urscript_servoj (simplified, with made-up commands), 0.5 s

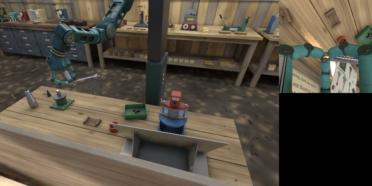R joints -82 50 56 -25 -83 -131, 186 570 298, -11 -4 -99, -84 -53 11, 13, tips 0 -12 134, 13 7 134, -14 8 135. Torso joints 834. Base. Camera -368 1066 692, 29 -78 -56, -94 -34 -1
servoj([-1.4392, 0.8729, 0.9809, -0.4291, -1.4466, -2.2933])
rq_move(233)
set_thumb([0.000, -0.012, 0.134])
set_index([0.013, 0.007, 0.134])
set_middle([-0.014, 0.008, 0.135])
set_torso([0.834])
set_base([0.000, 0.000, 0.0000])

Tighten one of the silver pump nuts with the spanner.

servoj([-1.4336, 0.8824, 0.9724, -0.3383, -1.3814, -2.4295])
rq_move(255)
set_thumb([0.000, -0.003, 0.129])
set_index([-0.012, -0.001, 0.112])
set_middle([0.013, -0.005, 0.108])
set_base([0.000, 0.000, 0.0005])
